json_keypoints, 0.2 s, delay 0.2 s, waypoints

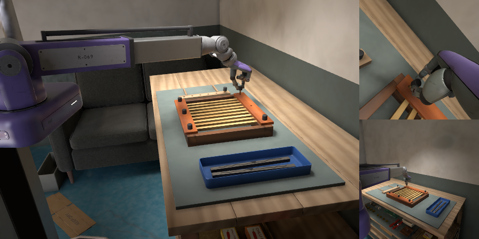R 717 513 100, 1 0 -100, 86 50 1, 0, tips 15 36 121, 16 62 122, 7 32 70, -8 29 64, -17 31 57. Base. Camera 663 -749 521, -16 90 -41, 99 14 -7
{"arm": {"points": [715.9, 513.1, 219.9, 708.5, 508.3, 99.8, 725.7, 518.4, 100.0], "thumb": [15.0, 35.9, 121.3], "index": [15.7, 62.3, 122.2], "middle": [6.9, 32.3, 69.8], "ring": [-8.2, 28.9, 64.2], "little": [-17.4, 31.1, 56.7]}, "base": [0.0, 0.0, 0.000]}

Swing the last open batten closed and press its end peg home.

{"arm": {"points": [716.8, 514.1, 214.5, 708.4, 508.6, 94.5, 725.5, 518.9, 94.5], "thumb": [18.1, 56.3, 112.2], "index": [19.1, 40.7, 115.1], "middle": [6.8, 32.2, 70.2], "ring": [-8.6, 29.2, 63.0], "little": [-16.4, 30.2, 58.2]}, "base": [-0.2, 0.5, 0.000]}
